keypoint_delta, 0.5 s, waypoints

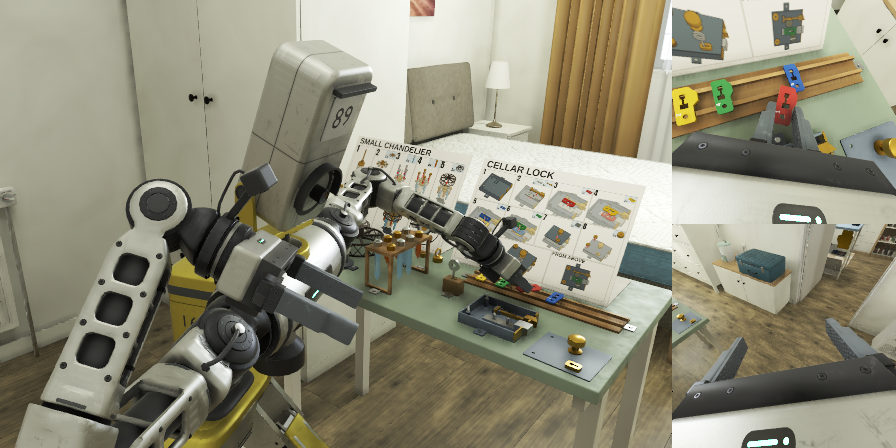R 11 281 514, 89 42 -17, -8 -22 -97, 110. L 433 592 1212, 69 69 24, 32 1 -95, 23. Base. Camera 652, 0 34 94, 100 0 0

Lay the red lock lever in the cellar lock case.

R500500500 L461493502477499397527499383 B501500500
